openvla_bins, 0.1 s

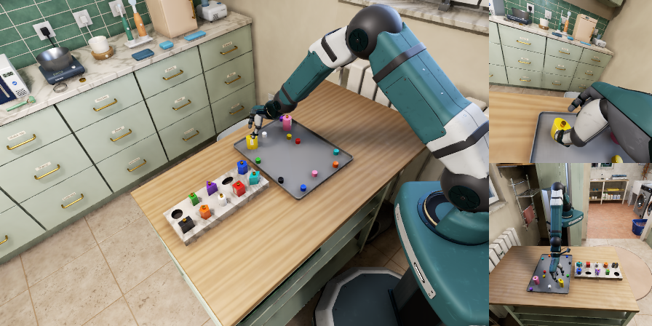R 28 -124 1090, -30 71 63, -19 -70 69, 29, tips 15 16 124, 15 77 126, 7 43 74. Base. Camera 1550, -9 -69 -72

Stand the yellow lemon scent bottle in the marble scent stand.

127 131 132 128 128 128 63 127 132 128 128 123 128 128 128 128 128 128 128
